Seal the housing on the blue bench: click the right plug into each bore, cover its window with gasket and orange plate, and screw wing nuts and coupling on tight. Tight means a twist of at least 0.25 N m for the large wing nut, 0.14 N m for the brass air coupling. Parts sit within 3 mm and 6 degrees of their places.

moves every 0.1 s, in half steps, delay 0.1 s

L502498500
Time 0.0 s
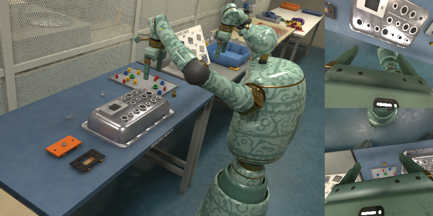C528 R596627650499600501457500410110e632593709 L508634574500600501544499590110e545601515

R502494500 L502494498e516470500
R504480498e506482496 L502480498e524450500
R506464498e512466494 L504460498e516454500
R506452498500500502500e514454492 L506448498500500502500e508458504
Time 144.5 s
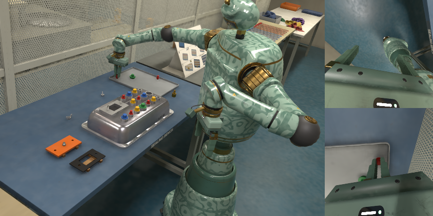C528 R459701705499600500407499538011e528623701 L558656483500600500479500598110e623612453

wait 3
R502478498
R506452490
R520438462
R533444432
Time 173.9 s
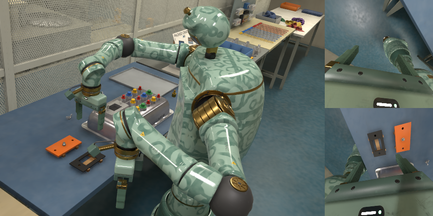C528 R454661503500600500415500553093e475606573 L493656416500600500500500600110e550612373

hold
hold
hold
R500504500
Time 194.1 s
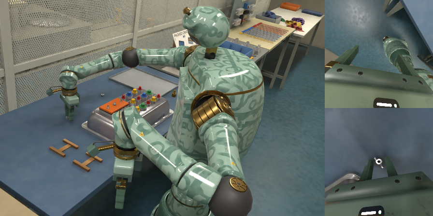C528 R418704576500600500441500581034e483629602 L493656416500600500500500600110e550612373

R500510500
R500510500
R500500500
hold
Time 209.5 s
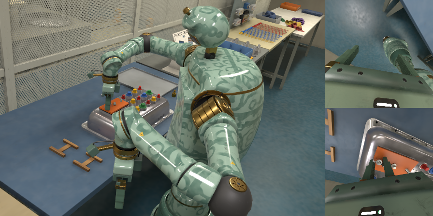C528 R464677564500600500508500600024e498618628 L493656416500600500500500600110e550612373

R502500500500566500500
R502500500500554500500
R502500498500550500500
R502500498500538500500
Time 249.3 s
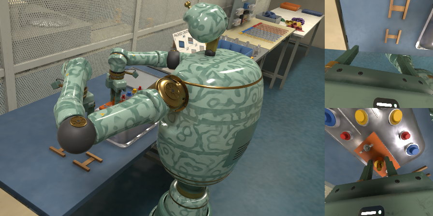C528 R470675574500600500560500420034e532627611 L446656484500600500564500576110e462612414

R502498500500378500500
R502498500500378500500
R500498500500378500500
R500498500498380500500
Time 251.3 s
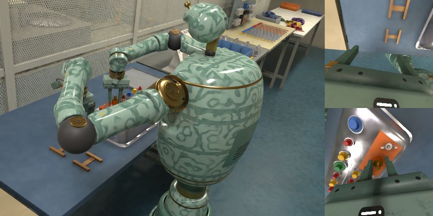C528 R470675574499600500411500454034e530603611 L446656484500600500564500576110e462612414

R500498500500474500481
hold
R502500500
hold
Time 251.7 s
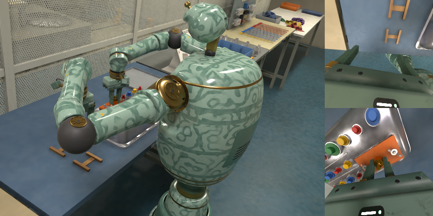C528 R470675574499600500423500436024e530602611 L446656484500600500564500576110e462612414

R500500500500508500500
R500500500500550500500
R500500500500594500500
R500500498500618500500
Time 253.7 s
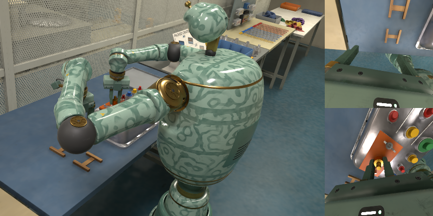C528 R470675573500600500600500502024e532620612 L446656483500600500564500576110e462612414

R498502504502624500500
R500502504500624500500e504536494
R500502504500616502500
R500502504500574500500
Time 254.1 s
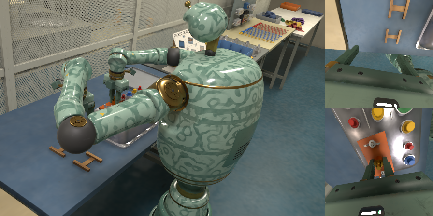C528 R470675573500600500564500423024e532627611 L446656484500600500564500576110e462612414

R502502502500528500500
hold
hold
R502500500
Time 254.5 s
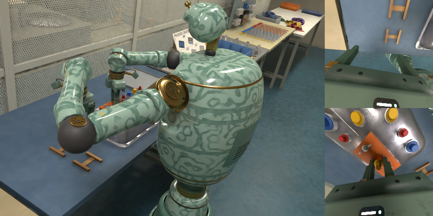C528 R470675574500600500546500411024e532627610 L446656484500600500564500576110e462612414

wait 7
R502500500500500500510
hold
R502500502500498500500
R500500502500496500500
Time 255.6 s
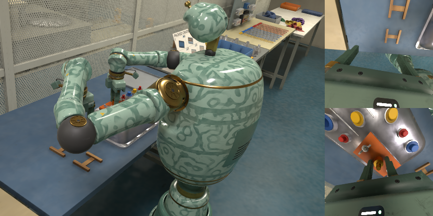C528 R470675574500600500546500411034e533628610 L446656484500600500564500576110e462612414

R500498502500488500500
R500496500500450500500
R502498500500406500500
R500498500500384500500
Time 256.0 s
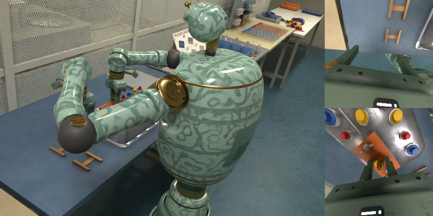C528 R470675574500600500567500426034e532625611 L446656484500600500564500576110e462612414

R500498500500378500500
R500498500500378500500
R502498500500378500500
R502498500500378500500
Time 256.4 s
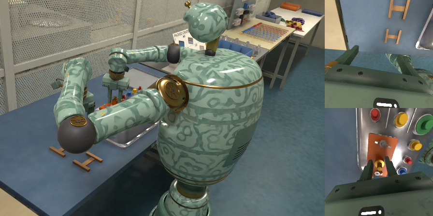C528 R470675574500600500600500505034e532618612 L446656484500600500564500576110e462612414

R500500500498378500500
R500500500498378500500
R500498500500380500500e502482502
R502498500500378500500
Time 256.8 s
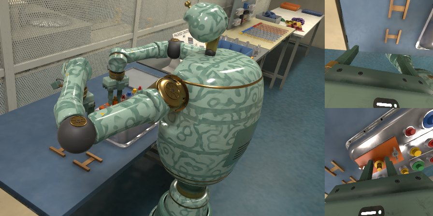C528 R470675574500600500559500581034e531613612 L446656484500600500564500576110e462612414

R502498500500376500500
R500498500500378500500
R500498500500378500500
R500500500498378500500
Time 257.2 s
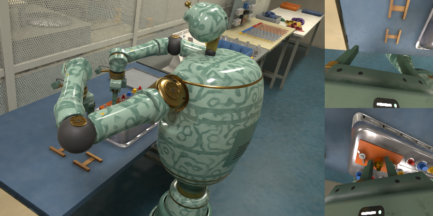C528 R470675574500600501474499597034e531608612 L446656484500600500564500576110e462612414

R500498500498378500500
R500498500500378500500
R502498500500378500500
R502500500500378500500
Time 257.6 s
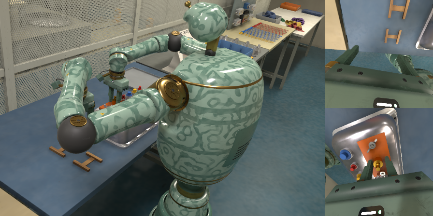C528 R470675574500600500408500540034e530604611 L446656484500600500564500576110e462612414

R500498500500378500500e500490498
R500498500500378500500
R500498500500388500500
R502500500500428500500
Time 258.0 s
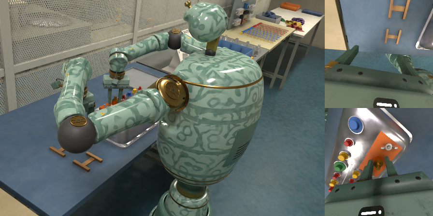C528 R470675574499600500411500454034e530602610 L446656484500600500564500576110e462612414

R502500500500474500481
R500500500500496500500
hold
R500498500
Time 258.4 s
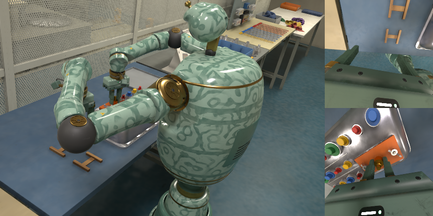C528 R470675574500600500423500436024e530601610 L446656484500600500564500576110e462612414

R500498500500508500500
R500498500500550500500
R500498500500596500500
R500498500500618500500
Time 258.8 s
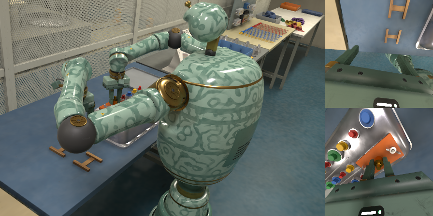C528 R470675574500600500406500466024e530602610 L446656484500600500564500576110e462612414

R498500500500622500500
R498500498500622500500e502522504
R498500498500622500500
R498500498500622502500
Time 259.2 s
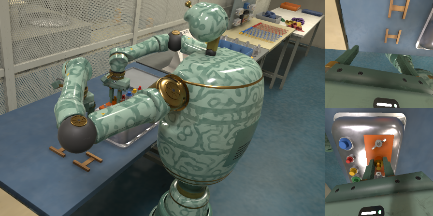C528 R470675574500600500415500553024e531606611 L446656484500600500564500576110e462612414

R496500500500622502500
R496500500500624500500
R496500500500622502500
R496500500500622502500
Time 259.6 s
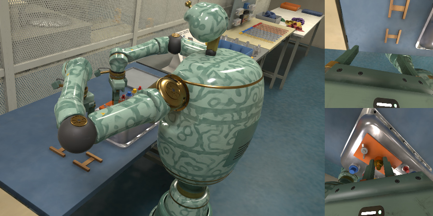C528 R471675574500600500477500597024e531609612 L446656484500600500564500576110e462612414

R496500500500622502500
R496500502502624500500e504528502
R496500502502622500500
R496500502500624502500
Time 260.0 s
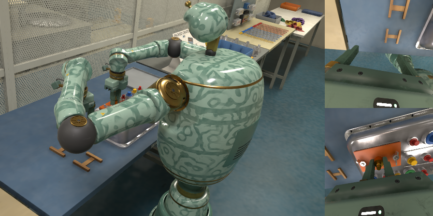C528 R470675573500600500570500572024e531615612 L446656484500600500564500577110e462612414

R496500502500624502500
R496500502502622500500
R498500502502622500500
R498500502502624500500
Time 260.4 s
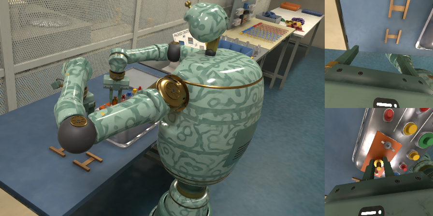C528 R470675573500600500600500491024e532620612 L446656484500600500564500576110e462612414

R498500502500624500500
R498500502500622502500e504536494
R500500502500614500500
R500500502500572500500
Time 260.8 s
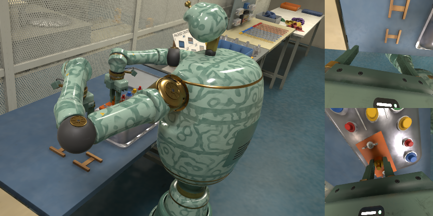C528 R470675574500600500557500418024e532626611 L446656484500600500564500576110e462612414

R500500502500528500500
hold
hold
R500500502500500500510
R500500502500498500500
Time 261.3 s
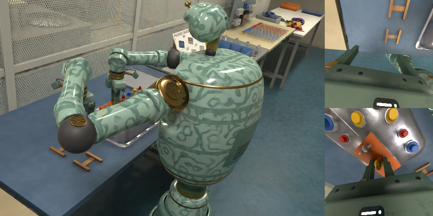C528 R470675574500600500546500411024e532627610 L446656484500600500564500576110e462612414

R500498500500496500500
R502498500500488500500
R502498498500450500500
R502498500500408500500
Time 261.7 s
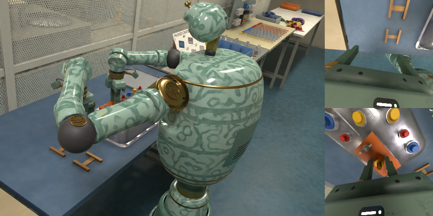C528 R470675574500600500552500415034e532625611 L446656484500600500564500576110e462612414

R500498500500386500500
R500500500500382500500
R500498500500380500500
R502498500498382500500
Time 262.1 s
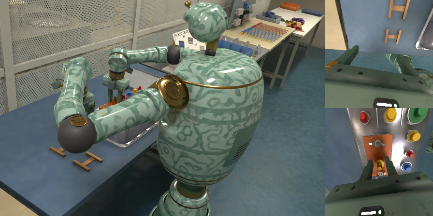C528 R470675574500600501598500480034e532619612 L446656484500600500564500576110e462612414

R502498500498382500500
R500500500500382500500e500482502
R500498500500380500500
R500498500500380500500
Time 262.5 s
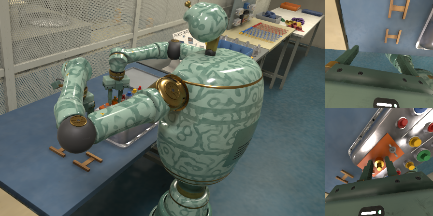C528 R470675574500600500585500553034e532615612 L446656484500600500564500576110e462612414

R500498500500382500500
R502498500500382500500
R502498500500382500500
R500498500498380500500
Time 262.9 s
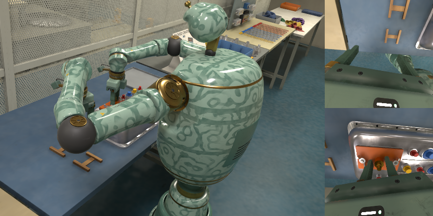C528 R470675574500600501503499600034e531609612 L446656484500600500564500576110e462612414

R500500500498382500500
R500498500500382500500
R500498500500382500500
R500498500500382500500
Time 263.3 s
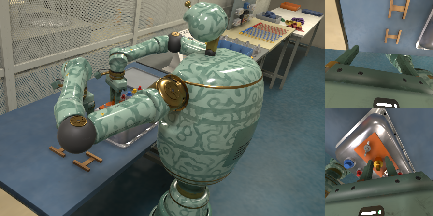C528 R470675574500600501426500567034e530605611 L446656484500600500564500576110e462612414

R502500500500382500500e498492498
R502498500500382500500
R500498500500382500500
R500498500500388500500
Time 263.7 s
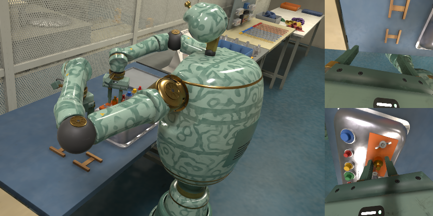C528 R470675574499600501401500487034e530603611 L446656484500600500564500576110e462612414

R500500500500430500500
R502500500500474500481
hold
R502498500500500500500
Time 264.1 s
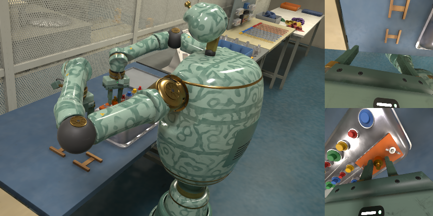C528 R470675574499600501415500447024e530602610 L446656484500600500564500576110e462612414

hold
R500498500498508500500
R500498500500546500500
R500498500500586500500
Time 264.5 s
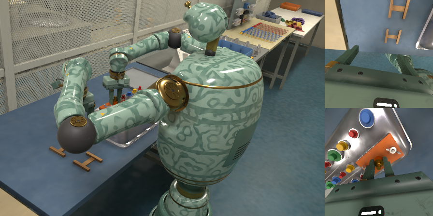C528 R470675574500600500414500449024e530602610 L446656484500600500564500576110e462612414

R500500500500608500500
R498500498500610500500
R498500498500610500500e502520504
R498500498500612500500
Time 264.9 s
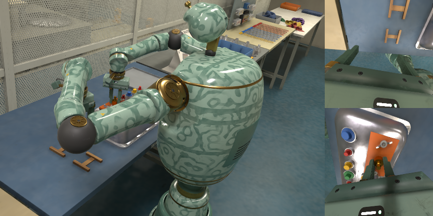C528 R470675574500600500404500527024e530605611 L446656484500600500564500576110e462612414

R498500500500612502500
R496500500500610502500
R496500500500610502500
R496500500500610502500
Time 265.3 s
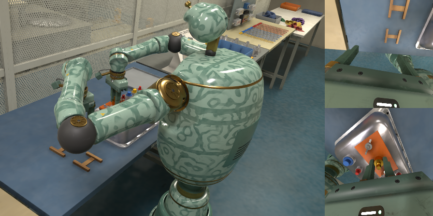C528 R471675574500600500453500588024e531608612 L446656484500600500564500576110e462612414

R496500500500612502500
R496500500500612502500
R496500502500612500500e500526500
R496500502502610500500
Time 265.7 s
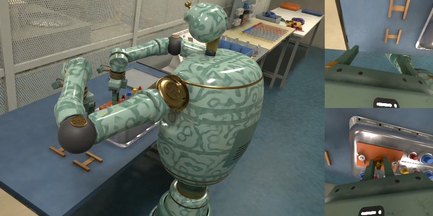C528 R471675574500600500532500595024e531612612 L446656484500600500564500576110e462612414

R496500502502612502500
R496500502502612502500
R498500502500612500500
R498500502500610500500
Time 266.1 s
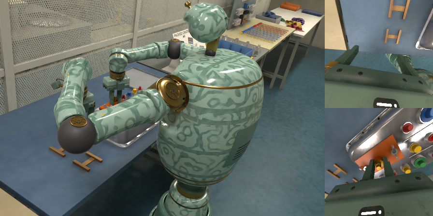C528 R470675574500600500586500550024e531615612 L446656484500600500564500576110e462612414

R498500502502610500500
R498500502502610500500e504530496
R498500502500596500500
R498500502500580502500
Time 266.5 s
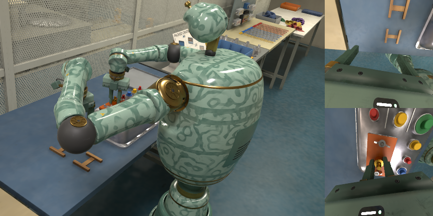C528 R470675574500600500596500473024e532621612 L446656484500600500564500576110e462612414

R498500500500560500500
R498500500500544500500
R498500502500526500500
R500500502
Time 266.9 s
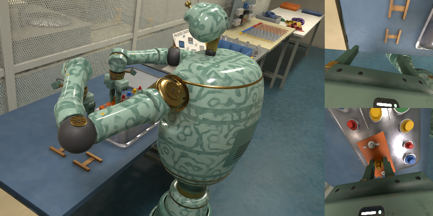C528 R470675574500600500572500431024e532624611 L446656484500600500564500576110e462612414

hold
hold
R500500502502516500500
R500500502502530500500
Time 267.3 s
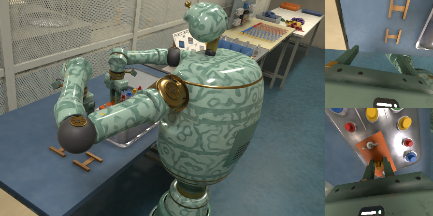C528 R470675574500600500571500430024e532624611 L446656484500600500564500576110e462612414

R500500502500538500500
R500500500500538500500
R500500500500526500500
hold
